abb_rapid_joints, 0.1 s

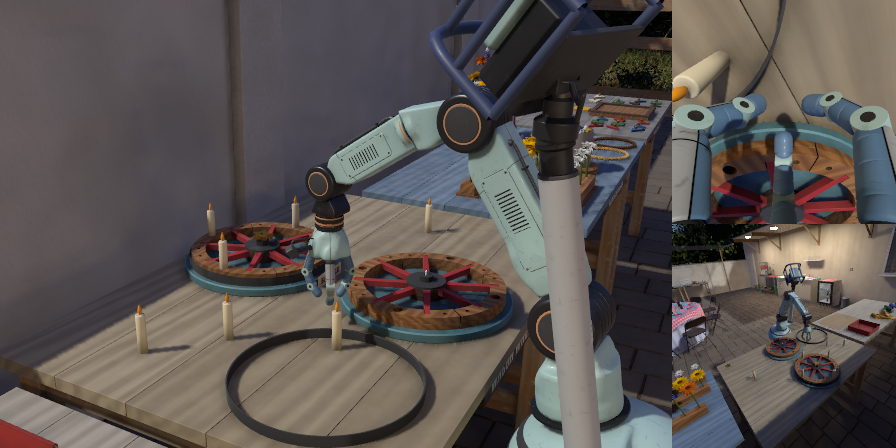R joints 8 15 98 1 56 50, 467 -63 88, 0 -1 -100, 53 -85 1, 36, tips 0 -26 146, 22 13 146, -23 13 146. Torso joints 158. Base. Camera -212 1168 753, 45 -83 -34, -88 -48 1
MoveAbsJ [7.5,15.3,97.8,1.4,55.7,50.1], vmax, fine, tool0;
g_MoveTo 35.7;
Set_thumb [0.0,-26.0,146.4];
Set_index [22.0,13.4,146.4];
Set_middle [-22.6,12.5,146.2];
Set_torso [158.1];
Set_base [0.0,0.0,0.0];

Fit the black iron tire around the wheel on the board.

MoveAbsJ [2.0,19.5,93.3,0.5,56.2,46.1], vmax, fine, tool0;
Set_thumb [0.0,-26.0,146.3];
Set_index [22.1,13.4,146.3];
Set_middle [-22.8,12.5,146.2];
